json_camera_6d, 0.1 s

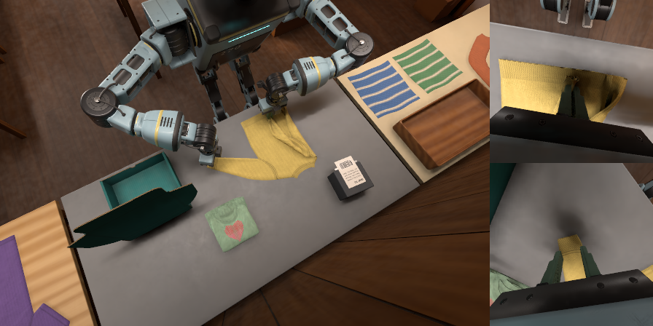R -132 -15 969, -2 33 94, 14 -93 33, 34. L 111 -212 1074, -3 34 94, 91 -38 17, 3. Base. Camera 956, 2 -34 -94
{"right": {"position": [-0.132, -0.015, 0.969], "rotation": [-0.990, -0.139, 0.032, 0.141, -0.934, 0.328], "gripper": 0.034}, "left": {"position": [0.111, -0.212, 1.074], "rotation": [-0.417, -0.860, 0.296, 0.909, -0.384, 0.166], "gripper": 0.003}, "base": [0.000, 0.000, 0.000]}

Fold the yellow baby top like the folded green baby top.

{"right": {"position": [-0.132, -0.015, 0.969], "rotation": [-0.990, -0.139, 0.032, 0.141, -0.934, 0.328], "gripper": 0.034}, "left": {"position": [0.112, -0.213, 1.076], "rotation": [-0.417, -0.858, 0.299, 0.908, -0.382, 0.170], "gripper": 0.000}, "base": [0.000, 0.000, 0.000]}
